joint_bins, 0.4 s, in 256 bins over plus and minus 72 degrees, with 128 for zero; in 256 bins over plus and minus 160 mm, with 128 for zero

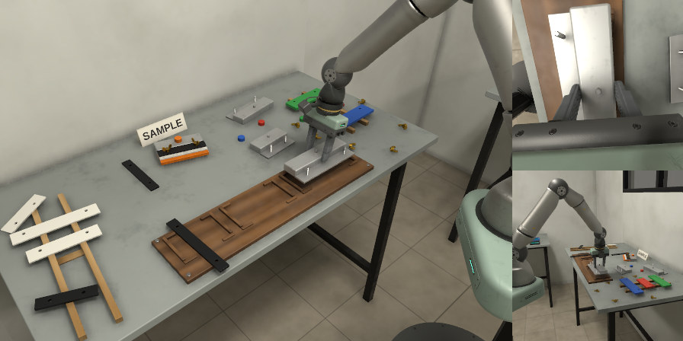R joints 47 33 22 111 -2 35 -77, 488 -202 62, 13 14 -98, 77 -64 1, 47. Torso joints 535. Camera 481 813 768, 13 -78 -61, -99 -17 0

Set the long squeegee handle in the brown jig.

128 128 127 128 128 127 128 85 128
